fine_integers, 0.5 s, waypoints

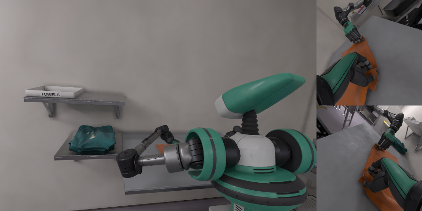R 441 -123 846, -2 11 -99, 0 99 11, 20, tips 15 28 124, 21 64 125, 4 64 125, -13 64 122, -28 65 109. L 446 134 843, 0 -11 -99, 0 99 -11, 20, tips 15 -28 124, 21 -63 125, 4 -64 125, -13 -64 121, -27 -66 109. Base. Camera -474 525 1354, 95 -23 -19, -22 -97 9
44085,-12279,84554,-4,-31140,-1769,2042,1451,2833,12441,2095,6366,12508,396,6384,12542,-1277,6362,12164,-2796,6530,10934,44630,13446,84251,-3,31344,-1744,2025,1544,-2822,12444,2095,-6323,12529,390,-6370,12506,-1254,-6412,12134,-2703,-6576,10931,0,0,0

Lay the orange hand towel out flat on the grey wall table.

44049,-14035,84473,-17,-31130,-1751,3210,1487,2296,12439,2129,7132,12504,397,7175,12533,-1279,7212,12166,-2799,7405,10935,44587,15234,84152,6,31348,-1737,3198,1531,-2287,12463,2107,-7148,12529,386,-7148,12504,-1255,-7160,12136,-2755,-7377,10931,-11,9,0
